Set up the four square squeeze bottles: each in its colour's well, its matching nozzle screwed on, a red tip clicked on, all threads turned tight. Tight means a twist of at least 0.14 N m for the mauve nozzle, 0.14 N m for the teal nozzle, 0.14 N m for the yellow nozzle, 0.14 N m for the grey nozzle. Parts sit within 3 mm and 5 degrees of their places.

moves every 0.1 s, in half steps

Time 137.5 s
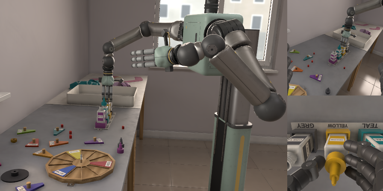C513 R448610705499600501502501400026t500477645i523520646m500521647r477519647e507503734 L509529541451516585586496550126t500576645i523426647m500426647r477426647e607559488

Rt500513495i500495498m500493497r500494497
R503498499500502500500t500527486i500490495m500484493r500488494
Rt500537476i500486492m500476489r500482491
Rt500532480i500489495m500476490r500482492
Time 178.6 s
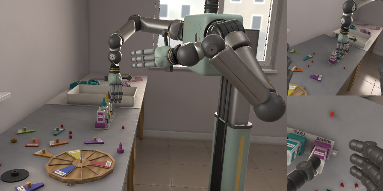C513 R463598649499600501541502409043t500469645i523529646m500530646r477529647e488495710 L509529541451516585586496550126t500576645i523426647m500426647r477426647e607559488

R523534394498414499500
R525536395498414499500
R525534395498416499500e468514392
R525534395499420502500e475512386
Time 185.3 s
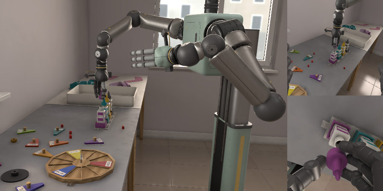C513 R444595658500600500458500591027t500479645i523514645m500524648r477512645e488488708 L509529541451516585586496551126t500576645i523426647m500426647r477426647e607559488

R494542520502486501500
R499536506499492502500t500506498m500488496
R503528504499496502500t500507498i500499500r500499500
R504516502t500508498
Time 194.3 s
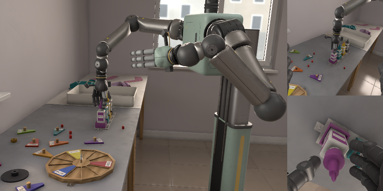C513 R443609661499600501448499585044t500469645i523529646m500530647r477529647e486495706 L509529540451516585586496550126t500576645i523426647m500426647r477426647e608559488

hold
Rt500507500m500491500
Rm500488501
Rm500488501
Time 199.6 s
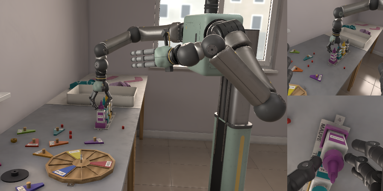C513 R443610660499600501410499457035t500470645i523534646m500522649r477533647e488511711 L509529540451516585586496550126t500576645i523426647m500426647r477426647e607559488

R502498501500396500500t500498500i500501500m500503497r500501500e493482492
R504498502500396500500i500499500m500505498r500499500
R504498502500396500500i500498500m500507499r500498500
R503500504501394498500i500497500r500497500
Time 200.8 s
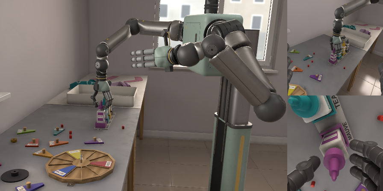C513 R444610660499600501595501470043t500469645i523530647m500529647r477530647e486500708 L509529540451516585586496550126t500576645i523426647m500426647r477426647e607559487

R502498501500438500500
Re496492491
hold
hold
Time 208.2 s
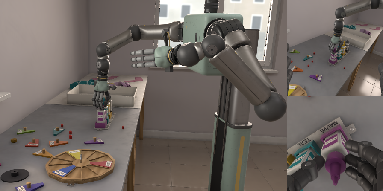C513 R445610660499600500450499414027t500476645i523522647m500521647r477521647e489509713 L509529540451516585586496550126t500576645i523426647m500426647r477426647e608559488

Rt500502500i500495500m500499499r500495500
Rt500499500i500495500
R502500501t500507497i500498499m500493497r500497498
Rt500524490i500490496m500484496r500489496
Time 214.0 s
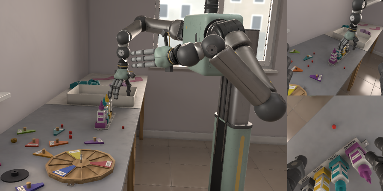C513 R473592660498600500436498423102t500441649i523575645m500560650r477579644e498495725 L509529540451516585586496550126t500576645i523426647m500426647r477426647e608559487

Ri500522488m500514497r500520488
Ri500510493r500509493
Ri500509493
R502502501t500500499m500498500
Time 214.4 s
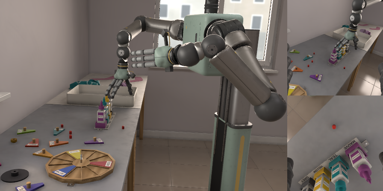C513 R473592660498600500436498423126t500426646i523597633m500574647r477600632e498495725 L509529540451516585586496550126t500576645i523426647m500426647r477426647e608559487

R503514499500498500500t500504499m500495500r500502498
R505532498500492500500t500508500m500492500
R506560497500482500500t500510499m500490499
R508584493500474500500t500510499m500489499e481536481
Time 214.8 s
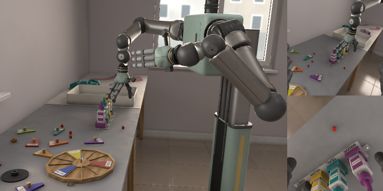C513 R473600660498600500441499419115t500433646i523602629m500565647r477602629e497499723 L509529540451516585586496550126t500576645i523426647m500426647r477426647e607559487

R510598494501468498500t500509499m500490499e476540473
R510596494500466500500t500507500m500490500e480544473
R509582496500472500500t500506500m500490500e484542475
R508568498500480500500t500506500m500488500e488538480
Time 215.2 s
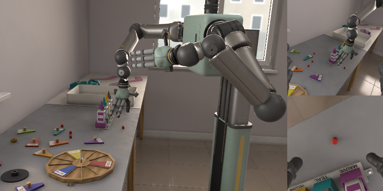C513 R475621658500600501462501408094t500442645i523602629m500553646r477603629e492508717 L509529540451516585586496551126t500576645i523426647m500426647r477426647e607559487

R505546498499488502500t500507500m500488500e493524487
R505526498499494502500t500508500m500488500e496514491
R503510499t500508500m500488500
Rt500509500m500488500
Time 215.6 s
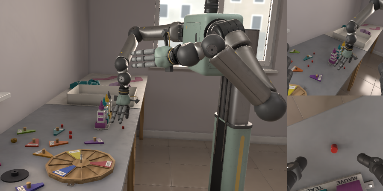C513 R475628657499600500468500405075t500448645i523602629m500541646r477603629e491512715 L509529540451516585586496550126t500576645i523426647m500426647r477426647e608559488

Rt500509499m500488500
Rt500509499m500488500
Rt500509500m500488500
Rt500509500m500495500
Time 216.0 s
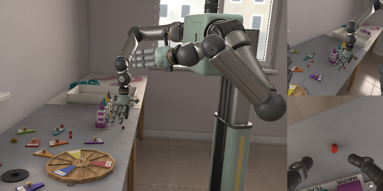C513 R475628658499600500467500405049t500458645i523602629m500525646r477603629e491512715 L509529540451516585586496550126t500576645i523426647m500426647r477426647e608559488

Rt500511500m500495500
Rt500512500
Rt500512500
Rm500499500
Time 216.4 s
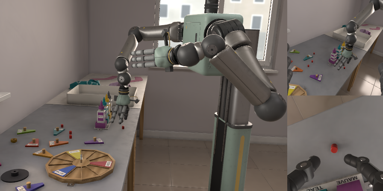C513 R475628658499600500467500405035t500468645i523602629m500521646r477603629e491512715 L509529540451516585586496550126t500576645i523426647m500426647r477426647e608559488

Rt500508498i500498502m500486495r500498502
Rt500520493i500495504m500468485r500494505
R502508501500498500500t500502500i500500499m500502501r500501500
R501524503t500500502i500502498
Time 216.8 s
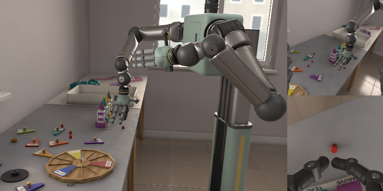C513 R475629658499600500468500405000t500484642i523599632m500501639r477599632e491512715 L509529540451516585586496550126t500576645i523426647m500426647r477426647e608559488

R501536503500498500500t500494503r500503497
R501540503i500502499
R501534503
R502522501
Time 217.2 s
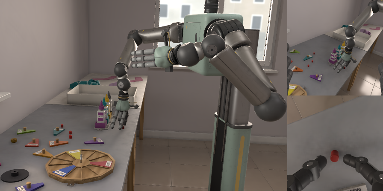C513 R475636658500600501469500405023t500478645i523603628m500520647r477602629e490517713 L509529540451516585586496551126t500576645i523426647m500426647r477426647e608559488

R502512501
hold
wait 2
Rt500503500m500496500
Rt500504500m500495500
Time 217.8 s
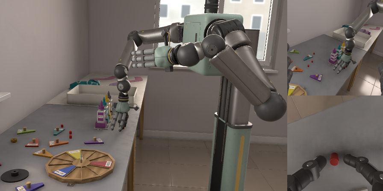C513 R475639658500600500469500405024t500478645i523603629m500520647r477602629e490518713 L509529540451516585586496550126t500576645i523426647m500426647r477426647e608559488

Rt500504500m500495500
Rt500504500m500495500
R502500501499502502500t500504500m500495500
Rt500504500
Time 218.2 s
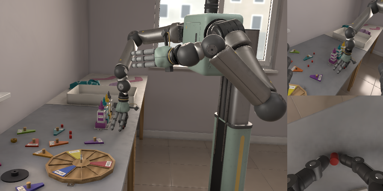C513 R475639658499600500468500405013t500483645i523603629m500514647r477602629e490518713 L509529540451516585586496550126t500576645i523426647m500426647r477426647e608559488

R502498501500502500500t500500501m500499499
R502496501t500504499i500499501m500492497r500499501
R502480501t500509496i500496504m500485493r500497503
R502458501500502500500t500512494i500492506m500481491r500494505e500470509
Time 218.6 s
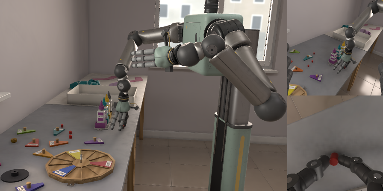C513 R475637658499600500467500405010t500484645i523602630m500511646r477602630e490517714 L509529540451516585586496550126t500576645i523426647m500426647r477426647e608559488

R501426503500510500500i500492506m500483492r500494505
R500400509500518500500t500512495i500494505m500483492r500494505
R495388518500524500500i500493504r500494505
R488390530501528498500i500493504r500493505e528444540 Le498500499
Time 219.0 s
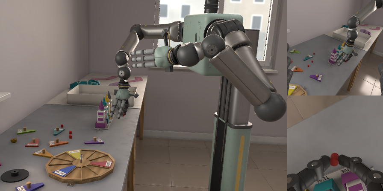C513 R474617660498600500456499410008t500485644i523593637m500511646r477595635e494507720 L509529540451516586586496550126t500576645i523426647m500426647r477426647e608559488

R482396542501530498500i500493504r500493504e535450544
R477406556501532498500i500493504r500493504e542456545
R470416568500536500500i500493504r500493504
R464428579500536500500i500493504r500493504
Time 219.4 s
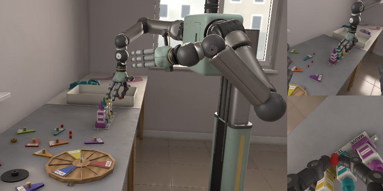C513 R470598670499600500438499422008t500485644i523585641m500511646r477587640e504497731 L509529540451516586586496550126t500576645i523426647m500426647r477426647e607559488

R462440588500536500500i500494503r500493504
R459450594500536500500r500493503
R456460599501536498500
R453468600503536499500
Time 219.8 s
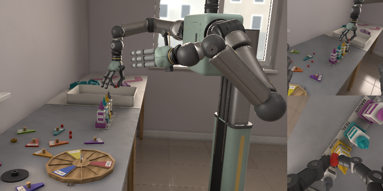C513 R460584692499600499417499445008t500485644i523579645m500511646r477578645e515496739 L509529541451516585586496550126t500576645i523426647m500426647r477426647e607559488

R454478602502534501500e520496513
R454486602502532501500e513496509
R460500595502528501500e502500501
R468516580502522501500
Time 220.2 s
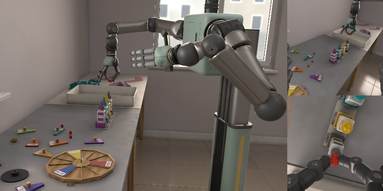C513 R451582714499600499406499467008t500485644i523579645m500511646r477577645e518496741 L509529541451516585586496551126t500576645i523426647m500426647r477426647e607559488

R475528559502518501500
R485536535502514501500
R492542519502510501500
R498540508502508501500
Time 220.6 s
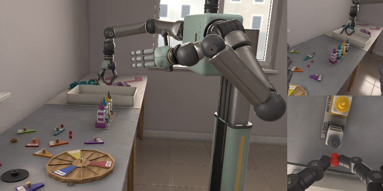C513 R447590724500600500403500478008t500485644i523579645m500511646r477577645e516498740 L509529541451516585586496551126t500576645i523426647m500426647r477426647e607559487

R501534503
R502522501
R503510499499500502500
hold
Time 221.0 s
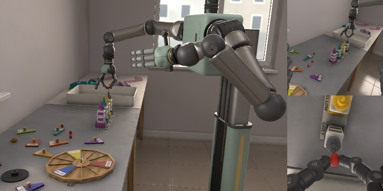C513 R446595725499600500402500480008t500485644i523579645m500511646r477577645e515500740 L509529541451516585586496550126t500576645i523426647m500426647r477426647e607559487

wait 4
R501498498
hold
hold
hold
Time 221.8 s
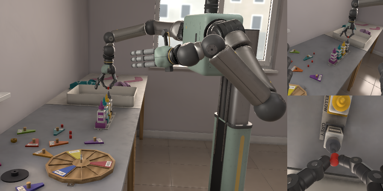C513 R446595724499600500402499480008t500485644i523579645m500511646r477577645e515500740 L509529541451516585586496550126t500576645i523426647m500426647r477426647e607559487

R503500499501500498500
R504504500504502493500
R506506501504502493500
R504508500502500496500
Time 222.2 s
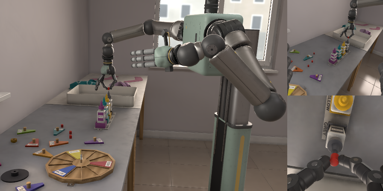C513 R447597724503600502402503481008t500485644i523579645m500511646r477577645e513500738 L509529541451516585586496551126t500576645i523426647m500426647r477426647e607559487

R504510500
R504510500
R502510501
R500508500
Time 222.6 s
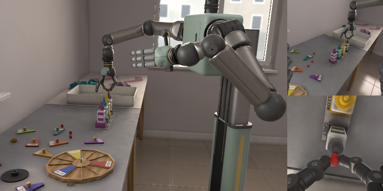C513 R447599725503600502402503480008t500485644i523579645m500511646r477577645e512501738 L509529541451516585586496550126t500576645i523426647m500426647r477426647e607559487

R501508498
R503508499
R504504500
R503498499
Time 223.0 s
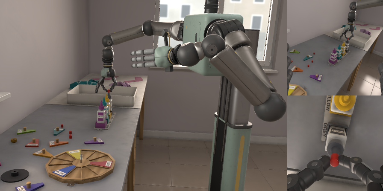C513 R447600724503600502402503480008t500485644i523579645m500511646r477577645e512501738 L509529541451516585586496550126t500576645i523426647m500426647r477426647e607559487

hold
hold
hold
hold
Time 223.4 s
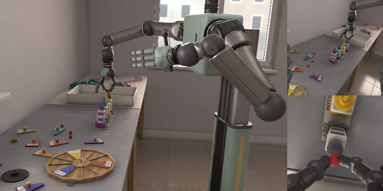C513 R447600724503600502402503480008t500485644i523579645m500511646r477577645e512501738 L509529541451516585586496550126t500576645i523426647m500426647r477426647e607559487

hold
Rt500510497m500486495
Rt500504499m500495499
Rt500499500m500500499
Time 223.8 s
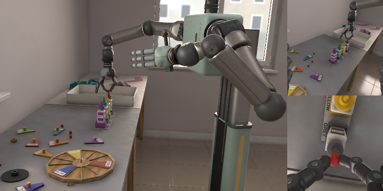C513 R447600724503600502402503480009t500485644i523579645m500512646r477577645e512501738 L509529541451516585586496550126t500576645i523426647m500426647r477426647e607559487

Rm500500499
R502498501m500500499
R502496501t500499500m500501500
R503490499t500497500i500502499m500503500r500502499
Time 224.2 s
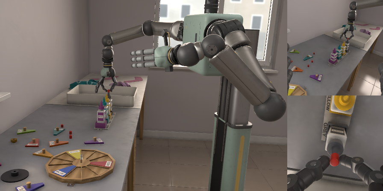C513 R447600725503600502402503480013t500483644i523579645m500513646r477577645e512501738 L509529541451516585586496550126t500576645i523426647m500426647r477426647e607559487

R503484499t500497500
R503478499
R504476497i500511494m500503500r500511494
Ri500516491r500514492
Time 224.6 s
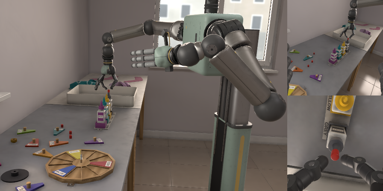C513 R447596724503600502402503480018t500481644i523585642m500516646r477583642e513500738 L509529541451516585586496550126t500576645i523426647m500426647r477426647e607559487

Ri500516490m500502501r500517490
Ri500512491
Rm500501501r500508494
Rt500500501i500507494m500499500r500507494
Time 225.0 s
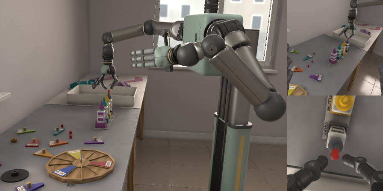C513 R447596724503600502402503480020t500480644i523596635m500518647r477598633e513500738 L509529541451516585586496550126t500576645i523426647m500426647r477426647e607559487

Rt500504501m500495500
hold
Rt500505500m500495500
R502496501502502501500t500506500m500494500
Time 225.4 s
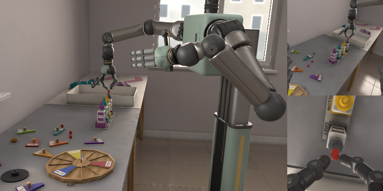C513 R447596724503600502402503481011t500484645i523602630m500513647r477602629e513500738 L509529541451516585586496550126t500576645i523426647m500426647r477426647e607559487

Rt500506500m500495500
R503498499500502500500t500505500m500494500
R503502499t500506500m500494500
R501504498t500506500m500495500
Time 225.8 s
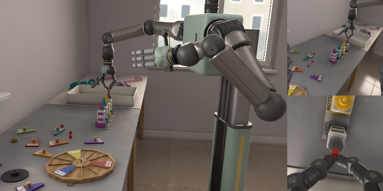C513 R447596724503600502402503482000t500490645i523602630m500507647r477602629e513500738 L509529541451516585586496550126t500576645i523426647m500426647r477426647e607559487

R501504498t500504498m500493497
R503508499t500517491i500498501m500475486r500498502
R504510502t500513494i500492507m500481490r500494505
R504510502t500524486i500492507m500465476
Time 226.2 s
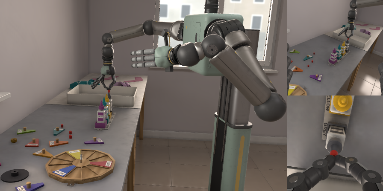C513 R447597724502600502402503482000t500492645i523597634m500505646r477599632e512500738 L509529540451516585586496550126t500576645i523426647m500426647r477426647e607559487

R505514503t500535474i500494504m500452455r500494505
R505518503t500537472i500495503m500450451r500494505
R505520503i500497502r500493505
R507524504i500499500r500493504
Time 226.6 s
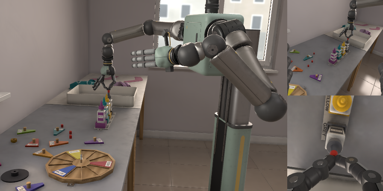C513 R446597724502600502402502482000t500492644i523587641m500505646r477592638e512501738 L510529540451516586586496550126t500576645i523426647m500426647r477426647e607559487

R507528504r500493504
R499502502500500500500r500493504
Rr500493504
Rr500493504
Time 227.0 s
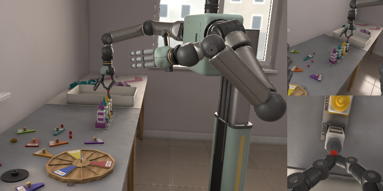C513 R446597724502600503402503482000t500492644i523584643m500505646r477584642e512501738 L509529541451516585586496550126t500576645i523426647m500426647r477426647e607559487

Ri500504497r500494503
hold
R504502502r500497502
hold
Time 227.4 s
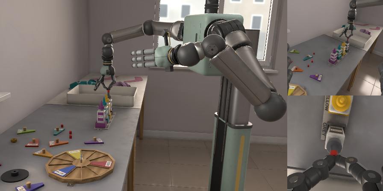C513 R446597724502600502402502482000t500492644i523584643m500505646r477579645e512501738 L509529541451516585586496550126t500576645i523426647m500426647r477426647e607559487

R502500501t500536473i500505497m500451453r500499500
R502492501t500523485i500512492m500465473r500507496
R502486501t500500497i500517488m500495494r500517490
R503488499t500486500i500512491m500514500r500518489
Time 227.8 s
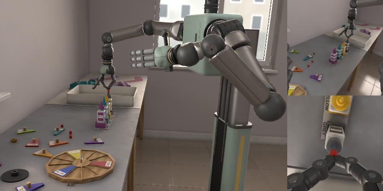C513 R446596724502600502402503482000t500491644i523595636m500505645r477589640e512501738 L509529541451516585586496550126t500576645i523426647m500426647r477426647e607559487

R503492499t500485501m500517501r500513491
Rt500487502i500504497m500515503r500511491
Rt500493501 L503500499
Ri500504497m500502500r500505496
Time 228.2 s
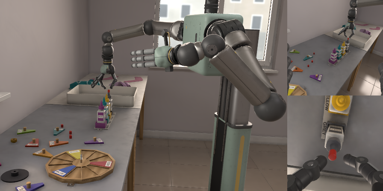C513 R446595724502600502402502482024t500478645i523599632m500520647r477601630e513500738 L509529541451516585586496550126t500576645i523426647m500426647r477426647e607559487

Rt500499500i500504496
hold
Ri500503497
hold
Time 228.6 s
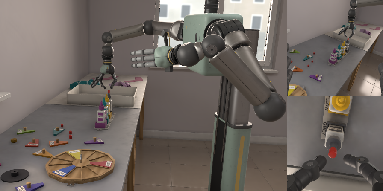C513 R446595724502600502402502482025t500478645i523599632m500520646r477602629e512500738 L509529541451516585586496550126t500576645i523426647m500426647r477426647e607559488

hold
hold
hold
R503484499i500504496
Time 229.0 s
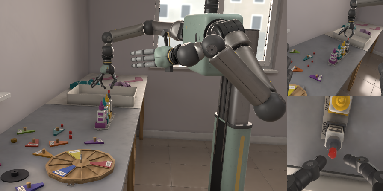C513 R446595724502600502402503482025t500478645i523600632m500520646r477602629e512500738 L509529541451516585586496550126t500576645i523426647m500426647r477426647e607559488

R501470498
R499460493
R497460485e490478490
R490464472e482472483
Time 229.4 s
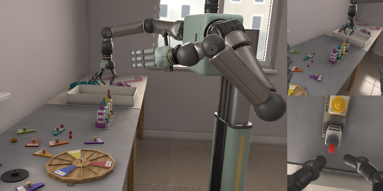C513 R445588723502600502402502482025t500478645i523600632m500520646r477602629e513497738 L509529541451516585586496550126t500576645i523426647m500426647r477426647e607559488

R487470461e476476478
R477480442
R469488422e450478453
R463500408e441482441
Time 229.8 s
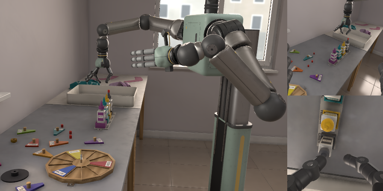C513 R440583710502600503402502482025t500478645i523600632m500520646r477602629e505492731 L509529541451516585586496551126t500576645i523426647m500426647r477426647e607559487

R459506403e439488433
R465510413
R473508428
R483506452
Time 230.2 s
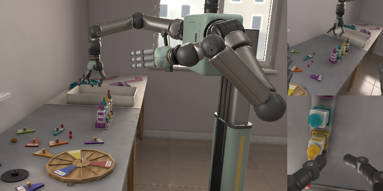C513 R431586690502600503402503482025t500478645i523600632m500520646r477602629e494491719 L509529540451516585586496550126t500576645i523426647m500426647r477426647e608559488

R490502472
R497500489
hold
R502498501
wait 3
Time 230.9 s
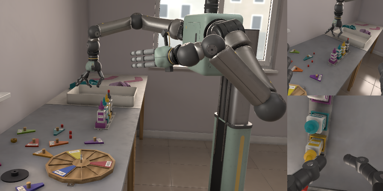C513 R430586687502600502402502482025t500478645i523600632m500520646r477602629e492492716 L509529540451516585586496550126t500576645i523426647m500426647r477426647e608559488

R504500502
R503500504
R503498504
hold
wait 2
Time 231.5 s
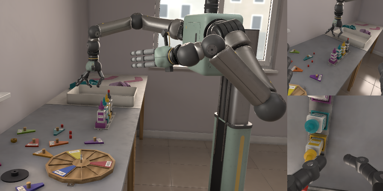C513 R430586688502600502402502482025t500478645i523600632m500520646r477602629e492492716 L509529541451516585586496550126t500576645i523426647m500426647r477426647e608559488

B503497500
B510489500
B520479500
B530469500
